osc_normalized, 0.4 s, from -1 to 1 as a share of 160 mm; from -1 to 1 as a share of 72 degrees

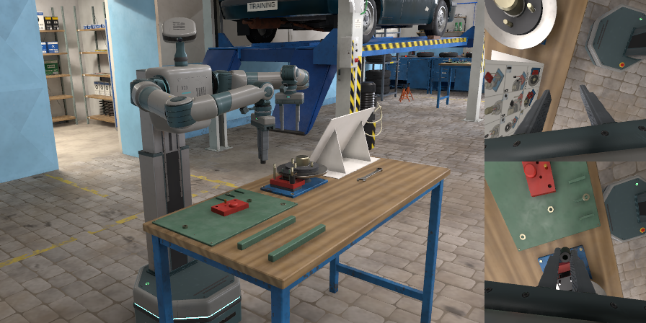R 591 -67 156, 0 0 -100, -90 44 0, 20. L 443 317 190, 0 0 -100, -92 -40 0, 60. Base. Camera 1704 -1426 621, -65 72 -27, 75 66 -3

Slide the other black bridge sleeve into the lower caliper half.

[-0.052, 0.350, -0.072, 0.000, 0.000, 0.000, 0.82, 0.000, 0.000, 0.000, 0.000, 0.000, 0.000, 0.06, 0.000, 0.000, 0.000]
